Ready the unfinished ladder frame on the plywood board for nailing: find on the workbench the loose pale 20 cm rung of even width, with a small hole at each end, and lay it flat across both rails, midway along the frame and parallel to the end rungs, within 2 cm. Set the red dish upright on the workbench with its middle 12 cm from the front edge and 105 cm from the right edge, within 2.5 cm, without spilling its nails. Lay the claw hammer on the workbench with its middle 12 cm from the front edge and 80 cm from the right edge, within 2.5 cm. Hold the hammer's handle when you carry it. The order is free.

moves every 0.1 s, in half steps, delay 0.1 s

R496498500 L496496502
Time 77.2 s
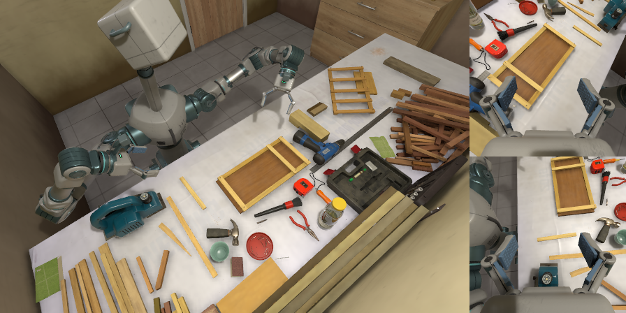C556 R420658357561566544554505416096e333680329 L530673422466564431407486533096e517678522

R496494502 L496494502
R496488502e508498499 L496486502e498484500
R496478504e512492501 L494478503e494470503
R494470505498500498500e510484503 L494468505498500498500e492458503
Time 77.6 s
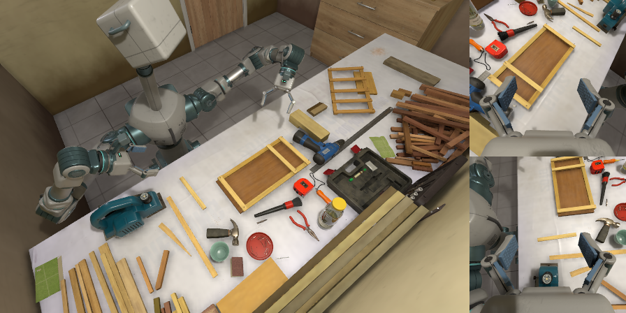C556 R420656357561566544554505416096e333680329 L530671423466564431407486533096e516677522

R494466503e509478505 L494464505e490450503
R496458502e509470507 L496458502e488440503
R496452502e511464509 L496452502e488434501
R496446502e511458509 L496444502e488430499
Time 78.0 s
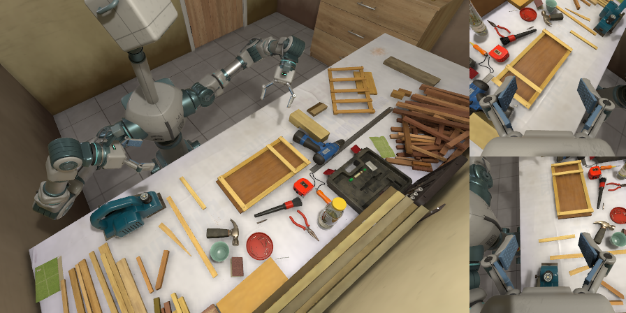C556 R419648357562566543554504416096e335674330 L529663423466563430407486533096e514668524

R496452500e507462509 L496450500e490436499
R498458500e505466509 L496458500e492442501
R498458500e503464510 L496458500e492440501
R496452502e503458510 L496452502e490436501
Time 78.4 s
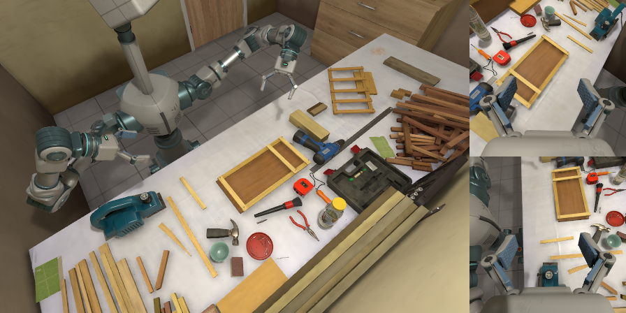C556 R419638358561566543554504416096e336665332 L529653423466563430407486533096e512654524

R496454502498500498500e501458510 L496452502e490436499
R498456500e503460510 L498454500e492440497
R498460498e503462510 L498458498e494444497
R498456498e503460510 L496456498e494444499
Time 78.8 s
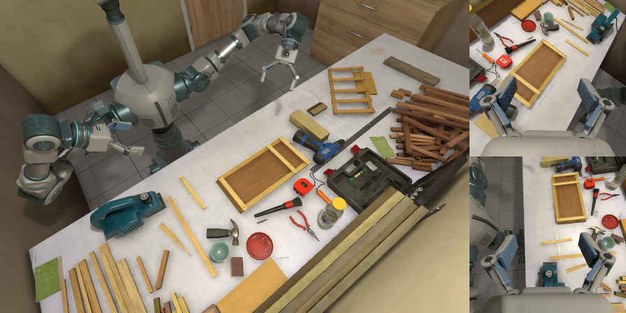C556 R419628358562566543554503416096e336656335 L529643424466563430407486533096e509641525

R496454500e505458509 L496454500e494442499
R496452502e505456509 L496452502e494440497
R498456500e503458510 L498456500e494444497
R498458498e503458510 L498456498e493446495
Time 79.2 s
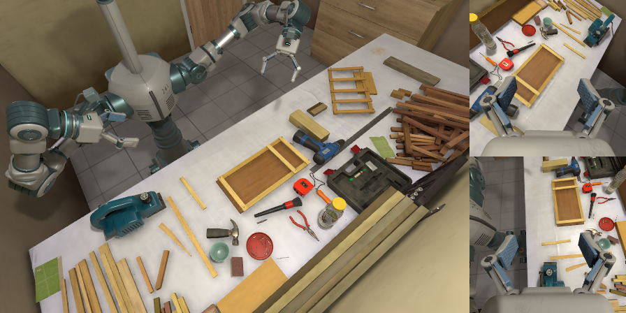C556 R419619358562566543554503416096e336646337 L529634424466563430407486533096e508629525

R498462498e503464508 L498460500e496452496
R498460500e505462508 L496458500e496450496
R496458502500500500500e505460508 L496456500e496448496
R496456500e505458508 L496456500e495448494
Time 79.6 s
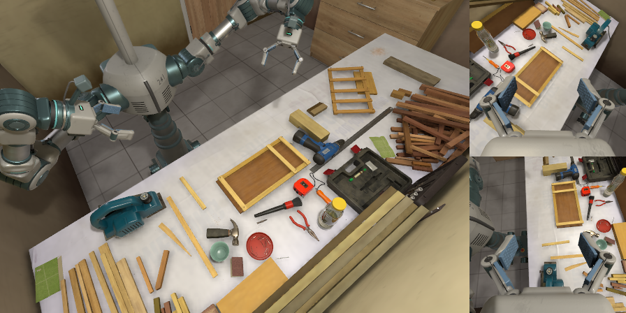C556 R419610358562566543554504416096e336637339 L529625423466563430407486533096e507618525

R498458498e505460508 L496458500e497452494
R498462498e503464506 L498462500e497454494
R498460500e505462506 L498458500e497452492
R496460500e505464506 L498458500e499454492
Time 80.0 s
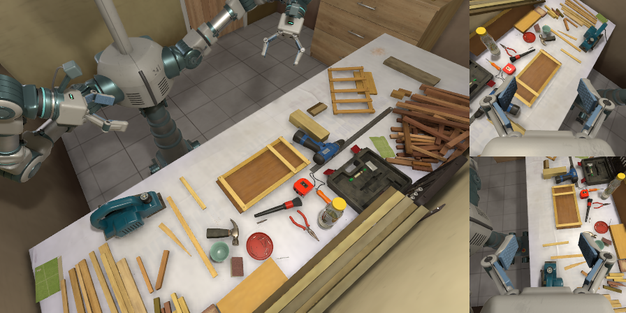C556 R419602357562566543554504416096e336629340 L529617423466563430407486533096e505607525

R496460500500500500500e505462506 L496458500e499454494
R498460500e505462506 L496460500500500500500e499454494
R498458500e507460505 L496458498e499452492
R496458500e505460506 L498456498e499452492
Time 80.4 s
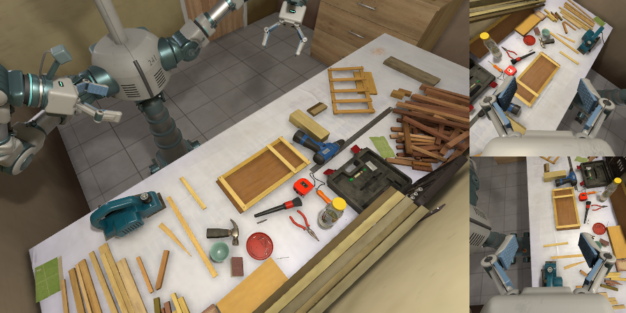C556 R419593357561566543555504416096e336620342 L529608423466563431407486533096e505597525

R496460498502500500500e504462504 L498458500e499454494
R498458498e506462503 L496458500e499454494
R498456500e506460503 L496456500e499454492
R498460500e506464503 L496460500e499456492
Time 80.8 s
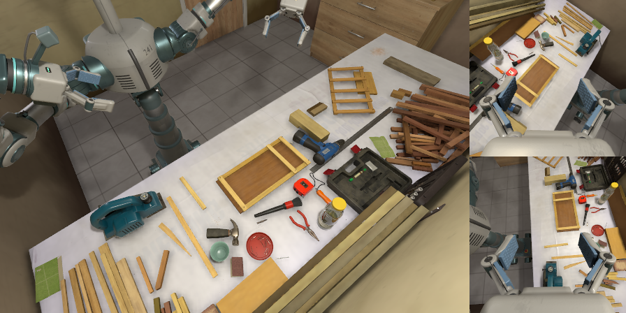C556 R419584357561566544555505416096e337611343 L529600423466563431407486533096e504587525

R496466500e506468501 L496464500e501460494
R496470500e502470502 L496470500e504462496
R498478500e502478500 L496476500500500500500e504470496
R498486500 L496484500e503482494
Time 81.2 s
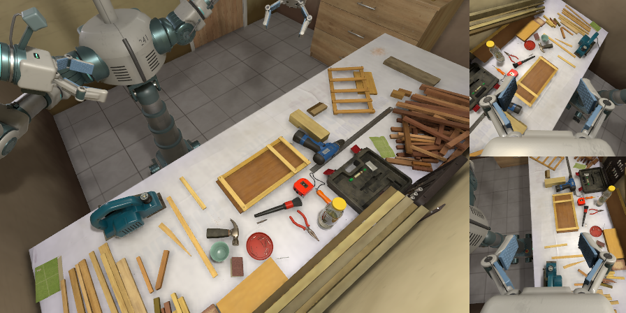C556 R420578357561566544555505416096e337604343 L530593423466564431407486533096e504579525

L498492500
R496496498500500502500
hold
hold
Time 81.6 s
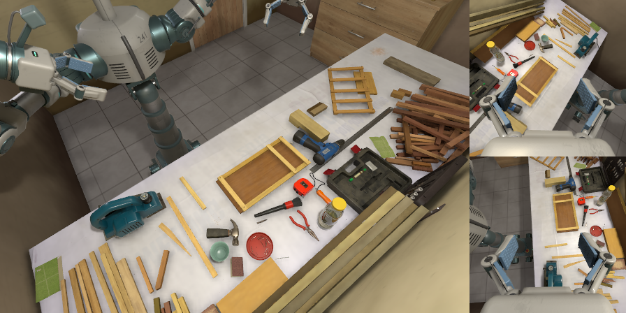C556 R420577356561566544555506416096e337602343 L530592422466564431407486533096e504577525

hold
B504501500
B516506501
B531511501
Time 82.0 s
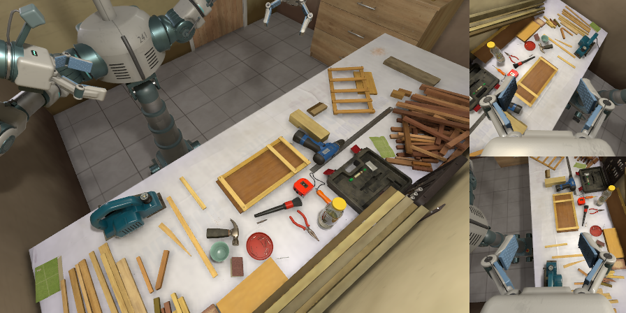C556 R420577356561566544555505416096e337602343 L530592422466563430407486533096e505577524

L509504493502500502500 B541514501
B542515502
R510498503500500500500 B534513502
B521507501
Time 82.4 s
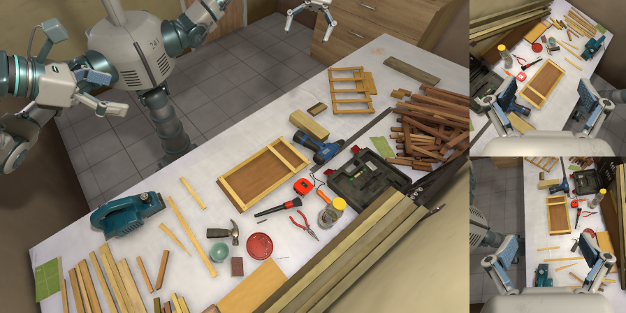C556 R437578343560566545555506417096e352602333 L546593410466564431407485532096e518576514

hold
hold
hold
hold
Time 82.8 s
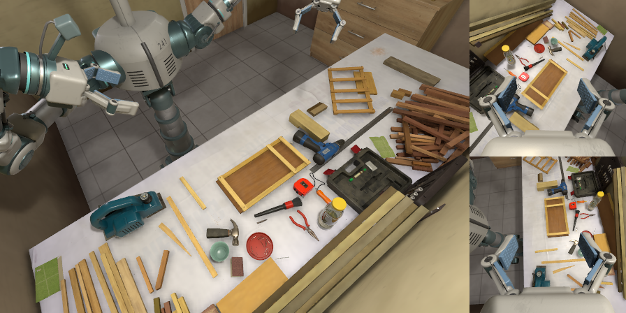C556 R439576345561566544555505417096e356602329 L548592411466564431407486532096e522576512

hold
hold
hold
hold
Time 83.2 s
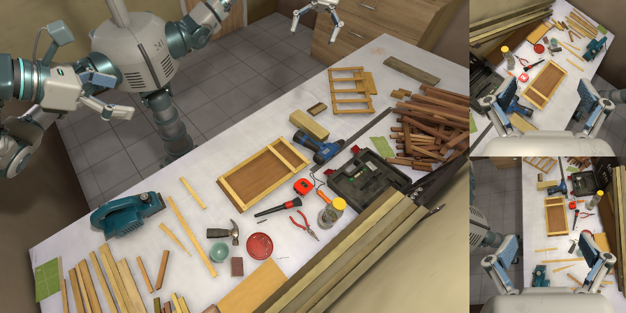C556 R438577342561566544555505417096e356602329 L548592409466564431406485532096e522576512

hold
L496496500
R498504496500500500460 L494502497498498502460
R500516496500502502460 L489512493497494506460
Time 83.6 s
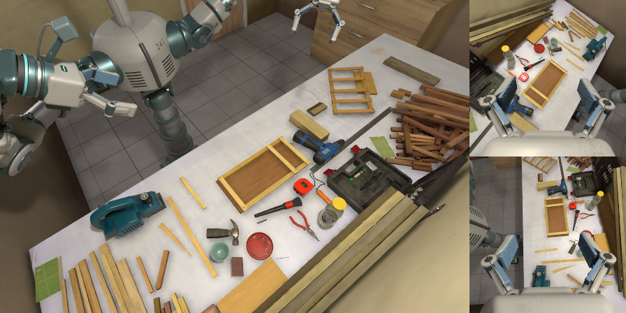C556 R439577343561566544555505417096e356602330 L548592410466564431406485532096e522576512

R505536493498506504460 L487532487493488513460
R515560488495508509460 L482554482490482521461
R522582483495510511477 L479576476487474532500
R528596479495512513500 L477590470484468538500
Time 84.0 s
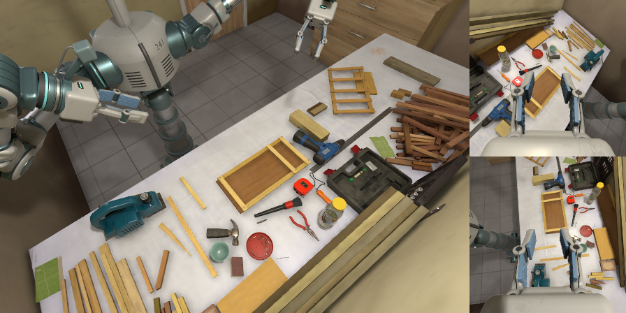C556 R442588341559570540551506414038e355606329 L545602406466555424406475523044e524583516

R528604477493514513500 L474594469480466540500
R526606479491514513500 L474592469480466540500
R526606479491514513500 L472592469480466540500
R528604479493514513500 L472592469482464540500
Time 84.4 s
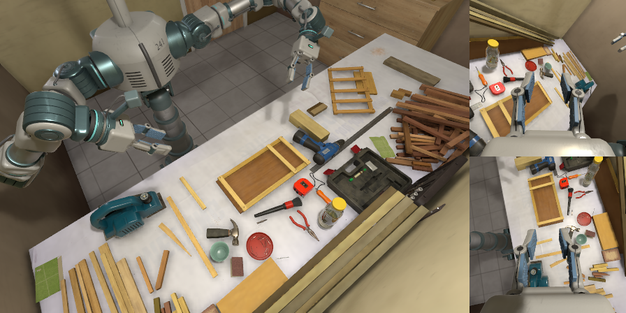C556 R449611336555577530541506409038e354615328 L540623399474534410414449505044e527603523

R528604479493514513500 L470594469482464540500
R528606477493514513500 L471598471482466538500
R526602479493514513500 L467596474488468534500
R524594481493512513500 L457586475493472525500
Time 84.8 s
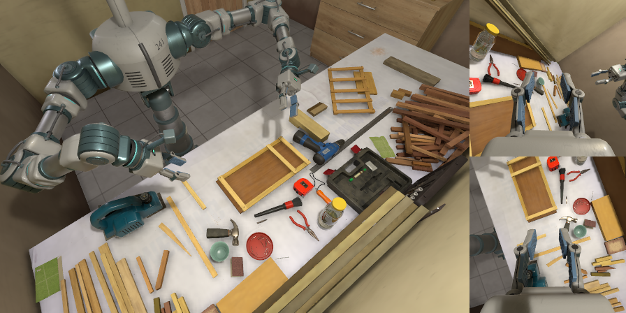C556 R456635331550584521531506405038e357622328 L534645391491516402434426494044e528622524

R524588481493512511500 L447576476496478519500
R524594479493514511500 L435574475505482509500e510548463
R528602479493514513500 L421574475514484500500
R528606477493514513500 L409568476521490492500
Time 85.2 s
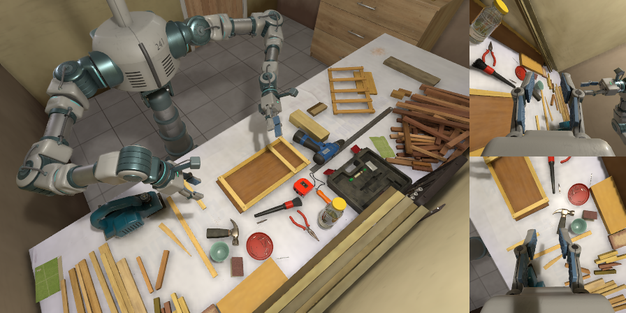C556 R462657327543589513521504402038e362629329 L522662385505516401444419484044e529635518

R528604479491514513500 L401560479527496485500
R528604479491514513500 L395554479532498482500
R528604479493514513500 L393550480534500480500
R526604479493514511500 L395548479534500478500
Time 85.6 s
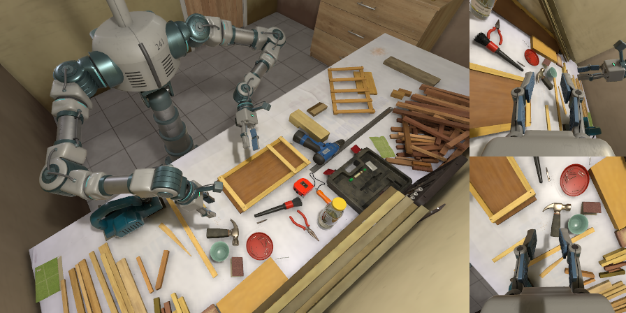C556 R469681322534594505511501401038e371636331 L500675380511534407436430467044e531646503

R524604483493512511500 L395548477534500478500
R519594488493510509500 L395548477534500478500
R511582493494508505500 L395548479534500478500
R506566495496504502500 L395548479532500478500
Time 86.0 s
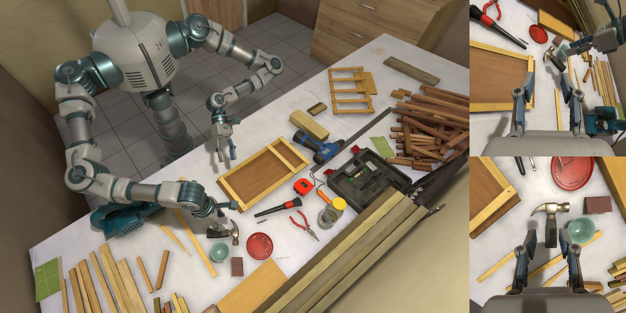C556 R474704318526597499503498400038e381644336 L477686375518554418426452452044e527662477

R504548498498502502500 L395546479532500478500
R500532500498502500500 L395546479532498480500
R498518502498502500500 L397548479532498480500
L403556479530498481500
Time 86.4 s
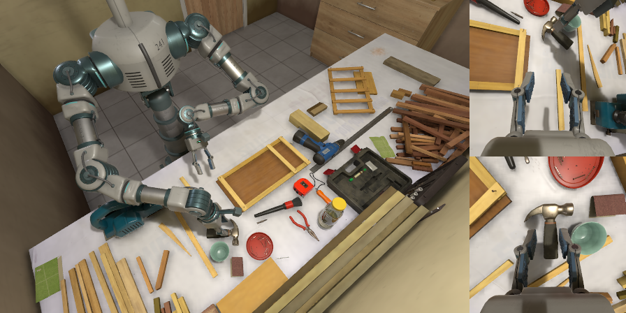C556 R475714318524597497501497400038e385649339 L455697370528568432421477444044e510673449

L413564479528498483500
R500496502 L437572481521496488500
L462572484513496492500
L487564489508496497500
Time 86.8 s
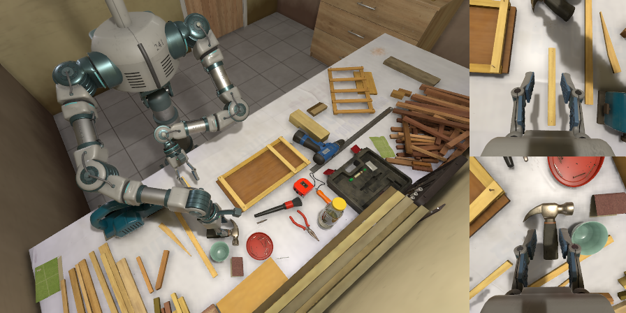C556 R475715318524597497501497400038e385649339 L438712365539575447421498439044e489679432

L504550496
L508534497500498502500
L506518499
L502506502
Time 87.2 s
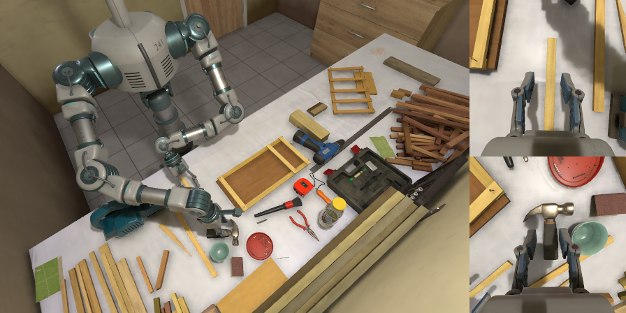C556 R475715318524597497501497400038e385649339 L438722363541576450422501437044e485681432

hold
hold
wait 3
R498494504 L500494504
hold
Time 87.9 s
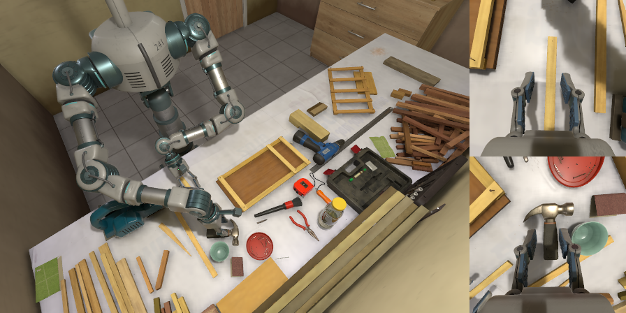C556 R475715318524597497501497400038e385649339 L438723363541576450422500438044e485682433

R500494504
hold
hold
hold
L498500500
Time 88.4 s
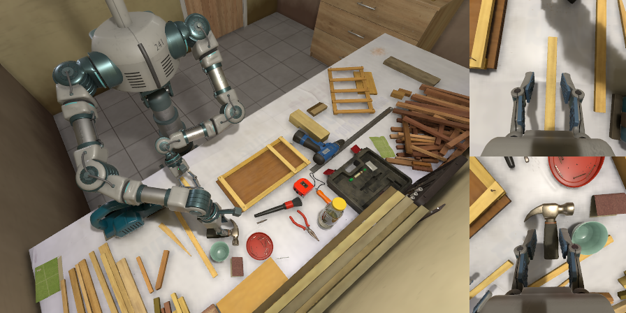C556 R475715318524597497501497400038e385649339 L438723363541576450422500438044e485682433

L496504498498500500500
L496508498
L496506498498502500500
L496506498
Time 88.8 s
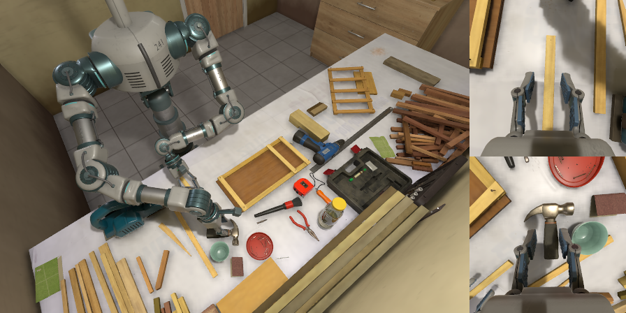C556 R475715318524597497501497400038e385649339 L438724363540576449422500438044e484682433

L498508500
L498508502
L500508502
L500508502
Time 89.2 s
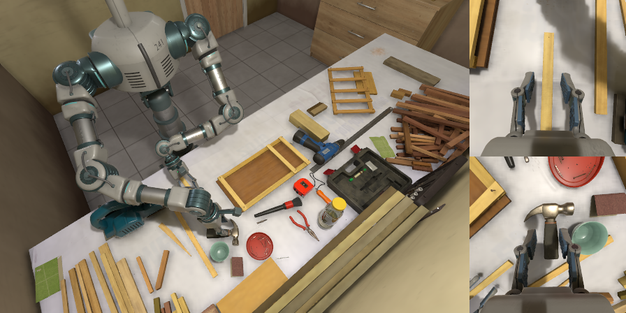C556 R475715318524597497501497400038e385649339 L437727362540576448421500438044e483682433

L500508504
L500508504
L500498502
hold
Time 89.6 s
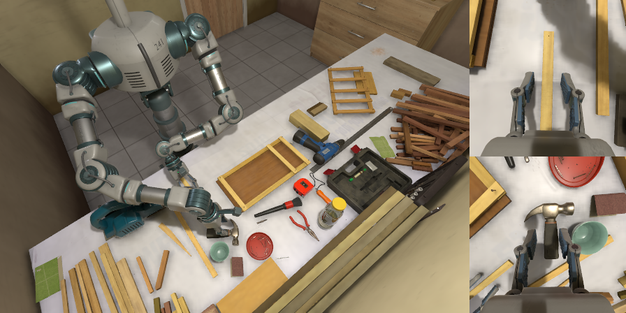C556 R475714318524597497501496400038e385649339 L437728362541575448421500438044e483683433

hold
hold
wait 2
L502496504
hold
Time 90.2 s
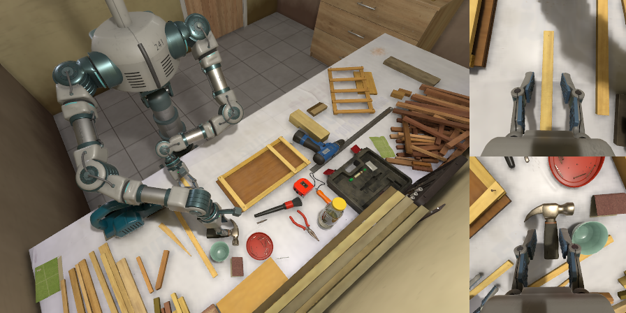C556 R475714318524597497501497400038e385649339 L437728362540576448421500438044e483683433

hold
hold
L498496502500500500467
hold
L500496502
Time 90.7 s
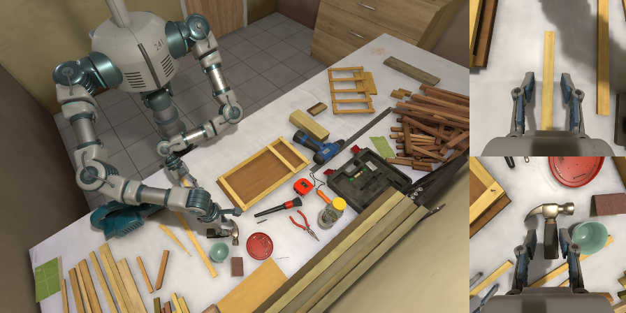C556 R475714318524597497501497400038e385649339 L437727362540576448421500438044e483683433

hold
hold
hold
R500498502 L502490502
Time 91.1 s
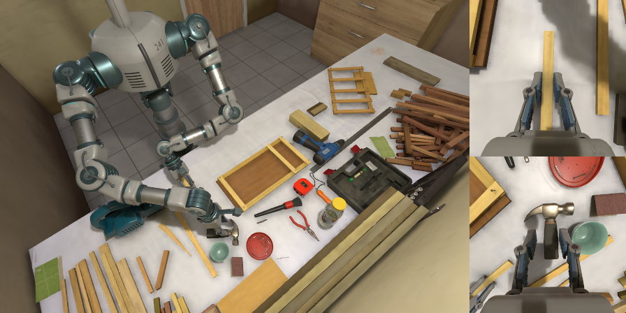C556 R475715318524597497501497400038e385649339 L437727362540576449421500438018e483683433

R498502500 L502478504
R500510500 L511456505
R500518498 L523434509
R504522500500498500500 L546430515
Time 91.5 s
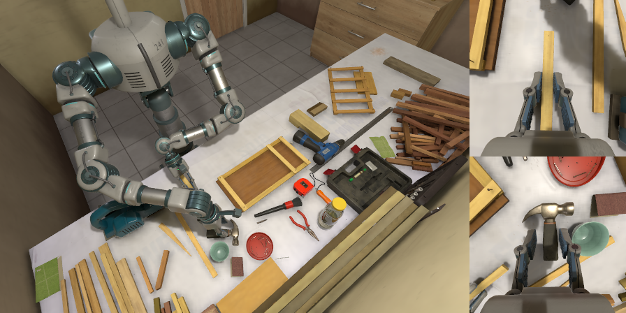C556 R475717318524597497501497400038e385650339 L439721363540576448421499438018e485681433

R506524501 L575444524
R508524501 L596462530
R508524501 L604480531500502498500
R506522503 L604490531
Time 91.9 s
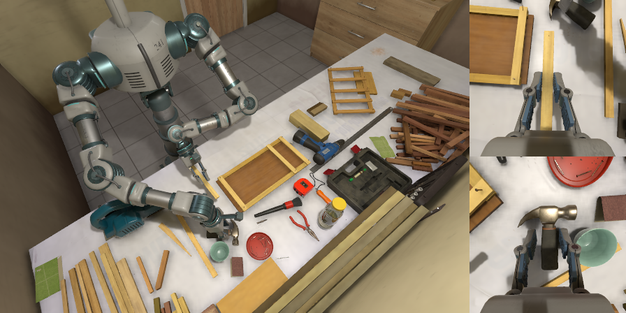C556 R476723317524597497501497400038e388652341 L456711368540576448421499439018e499676438

R504518504 L604494531
R502512502 L604496533500500500500
R502506502 L604498533
R500502502 L604496533
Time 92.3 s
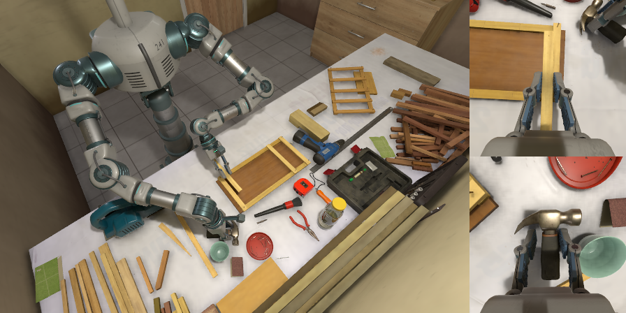C556 R477727317524597497501497400038e391654343 L479710374539576448420500440018e516670453

L604496531
L602500531500502500500
L600504531
L592512530
